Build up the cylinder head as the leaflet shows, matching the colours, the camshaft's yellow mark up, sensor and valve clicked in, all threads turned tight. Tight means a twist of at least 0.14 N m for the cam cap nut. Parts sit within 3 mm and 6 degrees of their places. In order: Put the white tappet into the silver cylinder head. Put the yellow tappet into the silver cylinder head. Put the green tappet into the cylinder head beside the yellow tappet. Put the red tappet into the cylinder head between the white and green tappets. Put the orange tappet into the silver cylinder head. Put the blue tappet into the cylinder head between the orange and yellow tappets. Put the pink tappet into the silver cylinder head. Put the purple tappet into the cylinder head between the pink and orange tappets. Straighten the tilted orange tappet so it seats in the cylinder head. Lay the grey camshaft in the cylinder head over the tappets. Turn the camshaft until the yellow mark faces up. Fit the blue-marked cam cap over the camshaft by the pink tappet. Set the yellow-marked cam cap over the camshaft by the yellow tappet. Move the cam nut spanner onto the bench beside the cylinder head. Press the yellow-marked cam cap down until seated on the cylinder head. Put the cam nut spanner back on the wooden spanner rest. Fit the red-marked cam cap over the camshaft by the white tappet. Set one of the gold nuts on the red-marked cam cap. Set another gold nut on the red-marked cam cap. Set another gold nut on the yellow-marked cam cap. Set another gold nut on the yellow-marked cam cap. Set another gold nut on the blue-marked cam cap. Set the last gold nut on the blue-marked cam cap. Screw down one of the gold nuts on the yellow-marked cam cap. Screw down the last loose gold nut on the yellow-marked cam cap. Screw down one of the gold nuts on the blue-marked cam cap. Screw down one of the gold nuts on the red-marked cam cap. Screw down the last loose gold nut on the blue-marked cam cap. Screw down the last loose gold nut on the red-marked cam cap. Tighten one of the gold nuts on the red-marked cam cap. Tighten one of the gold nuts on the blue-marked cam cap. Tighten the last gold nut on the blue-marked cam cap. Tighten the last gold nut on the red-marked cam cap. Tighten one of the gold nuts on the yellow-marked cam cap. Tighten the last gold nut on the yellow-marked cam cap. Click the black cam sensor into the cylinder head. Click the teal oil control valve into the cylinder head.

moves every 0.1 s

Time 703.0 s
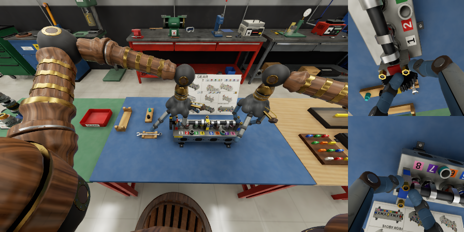C548 R596628355500600500416500554019t500481678i646500657m500520678r357500660e664554276 L504628357491600500549505413018t500519678i646500657m500481678r353500657e409533358 E510548

R499499499500495500500 L499499499500494500500
R499499499500495500500t500504500m500496500 L499499499501493500500t500496500
R499499499500497500500t500504500m500495500 L499499499501496500500t500496500m499500500
R499499499500503500500t500499500e498497503 L499499499500502500500t500499499m500502499
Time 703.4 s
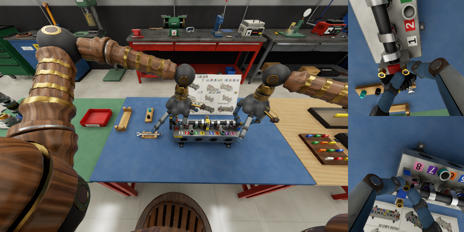C548 R596628355500600500413500549011t500485679i646500657m500516679r357500660e664554276 L504628357491600501556505417012t500515679i646500657m500483679r354500657e409533358 E510548

R499499499500510500500t500501499m500498499 L498500499499510500500t500497498i498500502m500507497r502500501
R499499499500522500500t500504497i497500503m500494495r499500499 L498500499498522500500t500495496i494500505m500512494r506500505e499506502
R499499499500536500500t500508496i494500505m500490493r503500503 L499499499497534500500t500493496i492500507m500512493r507500506
R499499499500544500500t500508496i492500506m499489493r507500506e498494503 L499499499496542500500t500493496i492500506m500511494r508500506e499512503
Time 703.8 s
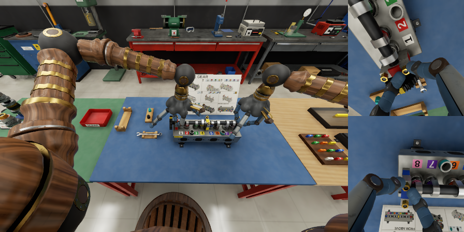C548 R596628355500600500434500575010t500486678i643500660m500515678r358500661e664553276 L504628357491600500527503404009t500514678i641500662m500485678r359500661e408535358 E510548

R499499499500546500500i492500506r509500507 L499499499496544500500i492500506r508500506
R499498499500547500500i492500506r509500506e498493503 L499499499496543500500i492500506r508500506e499512503
R499498499500547500500i492500505r507500505 L499499499496543500500i492500505r508500505
R499499499500546500500i492500505r506500504e498493502 L499499498497544500500i492500505r508500505
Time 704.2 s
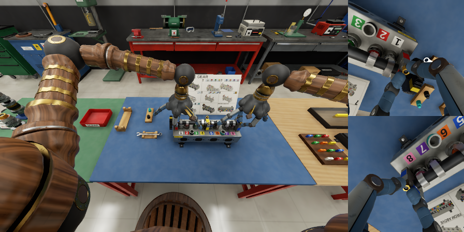C548 R596628355500600500499500600009t500486678i633500667m500515678r368500669e663549276 L504628357491600500462496408009t500514678i632500669m500485678r368500669e407540359 E510548

R499499499500546500500i492500505r508500505 L499499498497544500500i493500504r508500505e499510502
R499498499500548500500i493500504r505500503 L499499499496545500500i492500504r508500505
R499498499500548500500i493500504r504500502e498493503 L499500499496545500500i493500504r508500504e501512502
R499499499500546500500i493500504r503500501 L499500499496545500500i494500503r505500502
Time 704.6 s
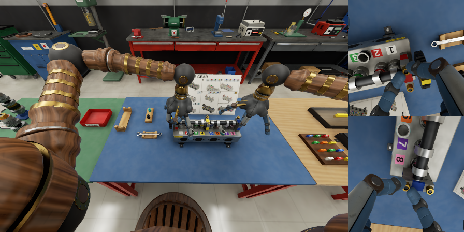C548 R596628355500600500565500576009t500486678i624500672m500515678r375500673e663545276 L504627357492600500412493453008t500514678i622500674m500486678r378500675e406545360 E510548

R499499499500535500500e498493502 L499499499497535500500i495500502r503500501
R499498499500517500500i494500503r504500502 L499500499499517500500r504500502
R499498499i495500503m499490495r505500502 Li497500501
hold
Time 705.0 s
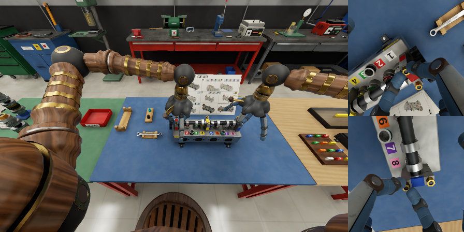C548 R596628355500600500586500551009t500486678i618500676m500515678r380500675e662543276 L504628357492600500402492484008t500514678i617500676m500486678r383500677e406547361 E510548

Rr504500502
R499498499500498500500t500503498i500500499m499495497r500500501 L499499499500498500500t500497498m500505497
R499498499500495500500t500501500i501500499m500500499r498500499 L499498499500495500500t500499500i501500500m500501500r499500500
R499498499501487500500t500499500i502500499m500501500 L499498499501487500500t500501500m500499500
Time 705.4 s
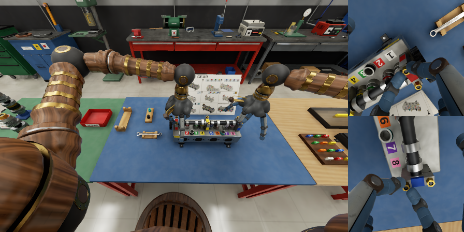C548 R596628355500600499584501554010t500486678i616500677m500515678r382500676e662543276 L504627357491600500402492480009t500514678i617500677m500485678r384500677e406547361 E510548

R499497499501476500500t500498500m500502500r498500499 L499498499503476500500t500502500m500498500e502493499
R499498498500468499500t500498499m500502500 L499499499503466500500
R499499499500464499500e500506504 L499499499503458500500t500502500i499500500e502491499
R499499500500462500500t500498500i513500493r489500493 L499499499504454500500t500502500i511500494m500498500r488500493
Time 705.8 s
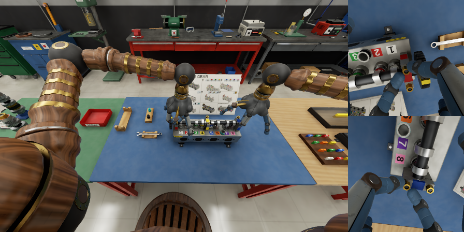C548 R596627355500600500552500585014t500483678i618500676m500517678r379500675e663546276 L504627357491600500423493436013t500516678i617500677m501483678r383500677e407543360 E510548

R499499499500461500500t500498501i519500489m500502501r484500490 L499499499505453500500t500502501i517500490r484500491e501488498
R499499499500461500500t500498501i519500488r484500489e500508503 L499500499504453499500t500502501i520500488m500498501r483500490
R499499499500461500500i515500489r485500489 L499499499504452499500i517500488r485500489
R498499499500462499500i510500492r489500492e499507504 L498500499504452500500i512500491r489500491e502491499
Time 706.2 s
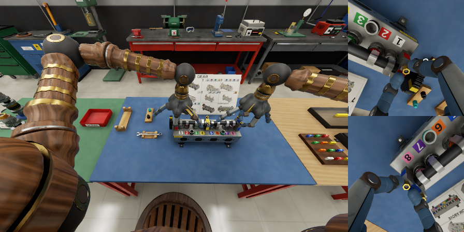C548 R596627355499600500495500600018t500481679i638500664m500519679r362500664e663549276 L504627357491600500485499401017t500519679i638500664m501481679r365500667e408538359 E510548

R498500499500460499500i507500494 L498501499504453500500i508500494r490500492
R499500499500457500500r497500497e500507504 L499500499504454499500r493500494e503489497
R499500499500456500500i502500498 L499500499503467499500
R499500499500455500500r497500497e500508503 L499499499501485500500i501500499
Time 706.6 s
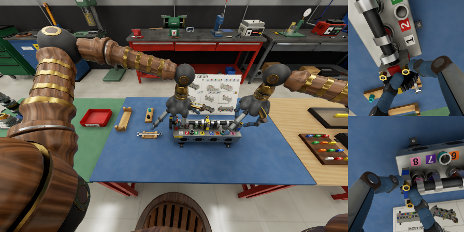C548 R596627355500600500436500577018t500481679i645500658m500519679r358500661e664552276 L504627357491600500547504412018t500519679i644500659m501481679r357500660e409533358 E510548

R498500500500467500500i501500499r497500497 L498500499500497500500
R499499500500485499500r497500497 Lr497500497
Rr497500497 Lr497500497
Rr497500497 L499499499r497500497
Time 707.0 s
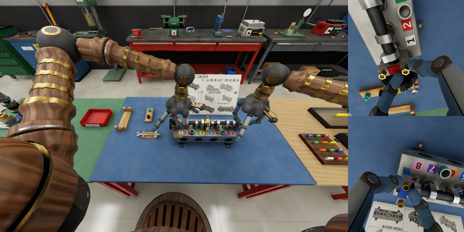C548 R596628355500600500416500554018t500481679i646500657m500519679r359500662e664554276 L504628357491600500549504413018t500519679i644500659m501481679r360500663e409533358 E510548

Rt500501500r495500495 Lt500499500m499501500r494500495
R499499499500499500500t500505500m500495500r495500495 L500499499501498500500t500495500m499505500
R499500499500495500500 L499499499501494500500
R499500499500495500500t500505500m500495500 L499499499501493500500t500495500m500506500
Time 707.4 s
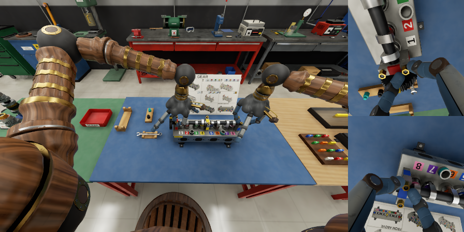C548 R596628355500600500414500551012t500485679i646500657m500516679r359500662e664554277 L504627357491600500553505415012t500515679i644500659m500483680r355500659e409533358 E510548

R499499499500497500500t500501499m500499499 L499500499500495500500t500497500m500501499
R499499499500503500500t500503498i499500502m500494497r495500496 L499500499499502500500t500497498i501500499m500506496
R499499499500510500500t500506496i496500503m500490494r499500499 L499500499499510500500t500494496i498500502m500511493r504500503
R499499499500522500500t500508496i492500506m500487493r504500503e499496501 L499500499498522500500t500492495i493500505m500515492r508500507e499506502
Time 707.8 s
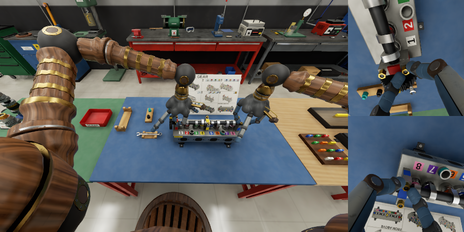C548 R596628355500600500417500555010t500486679i645500658m500515679r358500662e664554276 L504628357491600500550504414010t500514679i643500660m500484679r355500659e409533358 E510548

R499499499501536500500t500508496i492500506r508500506 L499499499497535500500i491500507m501513493r508500506
R499498499500544500500i492500506r507500505e498492502 L499499499497542499500i491500507r508500506
R498498499500546500500i492500506r503500502 L499499499497543499500i496500503r508500506
R498498499500547500500i492500505r501500500 L499499499496543500500i498500501r508500505e500511503
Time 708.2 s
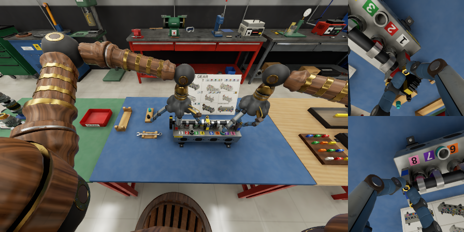C548 R596628355500600500464500593009t500486679i635500666m500514679r372500671e664551276 L504627357492600500494500400009t500514679i631500670m500485679r365500667e407538359 E510548

R499499499500547500500i492500505 L499499499496544501500r508500505
R499499499500546500500i492500505e498493503 L499499499497544500500m500512494r508500505e500510502
R499498499500546500500i493500504r496500497 L500499499496544500500i496500502r508500505
R499498499500548500500i493500504e497492503 L499499499496545500500i494500503r508500504
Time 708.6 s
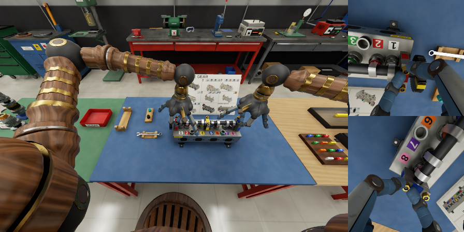C548 R596628355500600500533500594009t500486679i625500672m500514679r376500674e663548276 L504627357491600500433494426008t500514679i629500671m500486679r375500673e407542360 E510548

R499499499500548500500i493500504 L499499499496545500500
R499498499500546500500e497491502 L499499499497545500500t500492495i494500503r504500502e501509502
R499498499500535500500i494500503 L499500499497535500500i494500503r504500502
R499498499500517500500 L499499499499517500500
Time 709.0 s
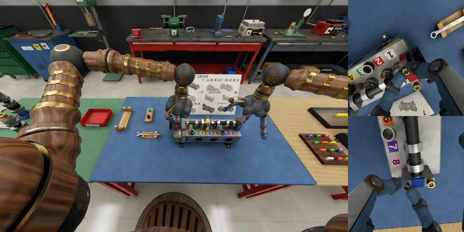C548 R596628355500600500584500554009t500486679i618500676m500514679r377500675e662543276 L504627357491600500402492480008t500514679i621500675m500486679r382500676e406546361 E510548

Li495500502m500511494
hold
hold
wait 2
R499498498
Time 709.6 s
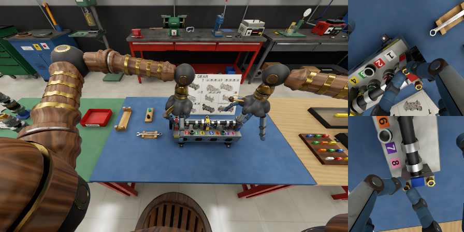C548 R596628355500600500586501552009t500486679i616500677m500514679r377500675e662543276 L504627357491600500402492483008t500514678i616500677m500486679r384500677e406547361 E510548

hold
hold
R499497499500497500500t500506497m499491495r495500497 L499499499500497500500t500494497m500508496
R499497499500492500500t500502499m500497499r498500499 L499498499501492500500t500498499m500503499
R499497499501482500500t500499500m500501500r499500500 L499498499502482500500t500501500m500499500e503496500
